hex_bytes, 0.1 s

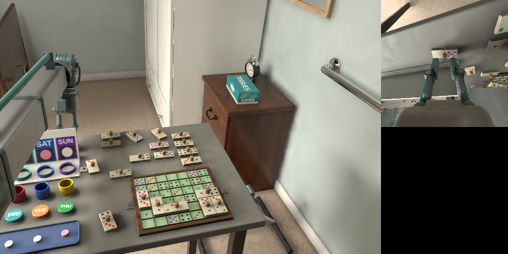R -367 637 905, 2 94 -34, 100 0 4, 26. Base. Camera 1485, 2 54 84, 100 -4 0

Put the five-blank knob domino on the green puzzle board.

80E800821800800800BB5800800800
